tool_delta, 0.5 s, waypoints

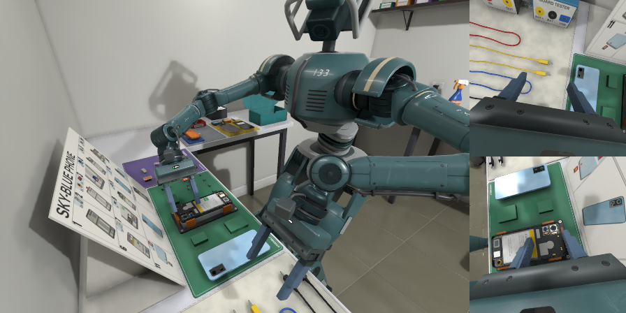R -148 403 511, 31 79 -53, -86 0 -51, 58. L 51 371 273, -49 83 -28, -51 -1 86, 81. Base. Camera 454, -1 45 89, 100 2 0

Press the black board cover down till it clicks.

R499496498 B500500500
